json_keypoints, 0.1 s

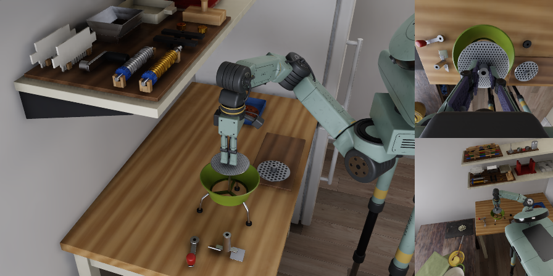R 640 74 204, 0 0 -100, -25 -97 0, 20. Base. Camera 638 1049 945, 6 -82 -57, -100 -7 0
{"arm": {"points": [640.0, 74.4, 324.1, 644.9, 93.8, 204.1, 635.0, 54.9, 204.2]}, "base": [0.0, 0.0, 0.000]}

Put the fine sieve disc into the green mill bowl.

{"arm": {"points": [640.1, 74.4, 315.1, 642.5, 84.0, 195.1, 637.5, 64.6, 195.1]}}
